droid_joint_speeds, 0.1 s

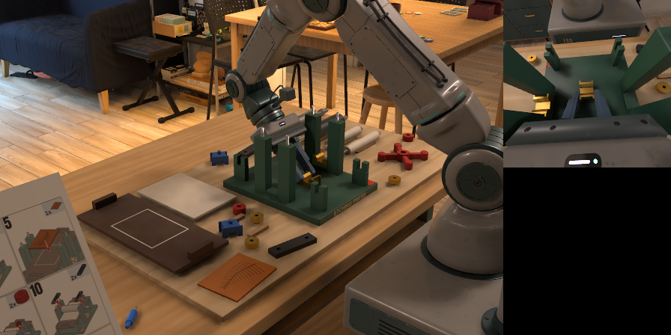R joints -17 40 -23 102 10 86 -12, 425 -1 50, -69 0 -72, 0 100 1, 27. Torso joints 438. Base. Camera -299 935 615, 62 -66 -42, -74 -67 -2

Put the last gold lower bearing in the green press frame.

[-0.02, -0.23, -0.03, -0.06, -0.08, 0.27, 0.05, 1.00, -0.001, 0.000, 0.000, 0.00]
